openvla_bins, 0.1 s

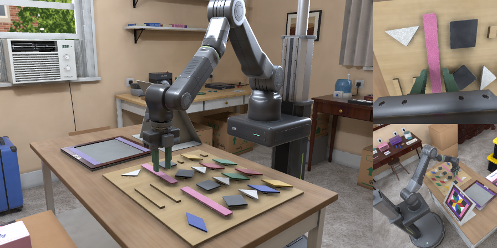R -77 135 1002, 0 97 25, 79 -15 59, 33. Base. Camera 428, 0 -97 -25

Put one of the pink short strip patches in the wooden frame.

128 132 129 128 128 128 77 128 128 128
